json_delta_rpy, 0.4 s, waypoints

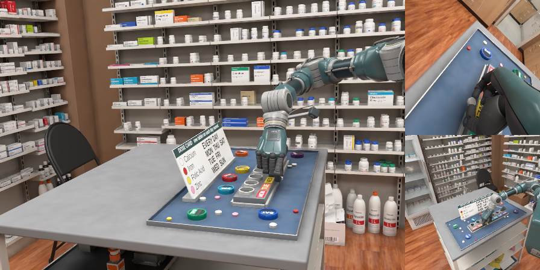R 416 -131 26, 0 -1 -100, 39 92 -1, 4, tips 18 33 106, 18 60 107, 7 44 68, -10 40 61, -21 40 55. Base. Camera 701 883 379, -9 -97 -21, -99 10 -5

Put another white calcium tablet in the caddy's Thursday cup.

{"arm": {"position": {"x": 32.9, "y": -69.5, "z": 12.4}, "rotation": {"roll": 0.2, "pitch": 0.1, "yaw": -1.8}, "grip": 0.01, "thumb": {"thumb_x": 0.1, "thumb_y": 2.9, "thumb_z": -1.2}, "index": {"index_x": 0.3, "index_y": -1.9, "index_z": -0.1}, "middle": {"middle_x": 0.0, "middle_y": 0.0, "middle_z": -1.0}, "ring": {"ring_x": 0.0, "ring_y": 1.0, "ring_z": -2.0}, "little": {"little_x": 0.0, "little_y": 1.0, "little_z": -1.0}}, "base": {"forward": -0.2, "left": 0.1, "turn_left": 0.0}}
